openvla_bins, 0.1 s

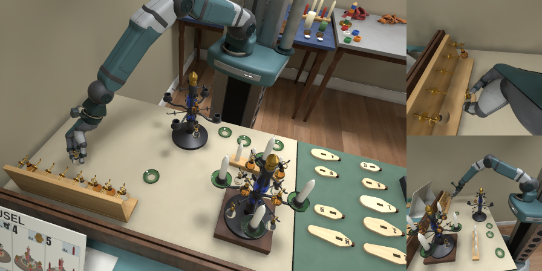R -408 77 830, 3 100 4, -86 1 51, 13, tips 15 27 124, 16 64 126, 6 45 63. Base. Camera 785, 8 -67 -73

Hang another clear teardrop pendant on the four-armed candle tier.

131 111 133 128 130 131 0 128 128 128 128 128 128 128 128 128 128 128 128
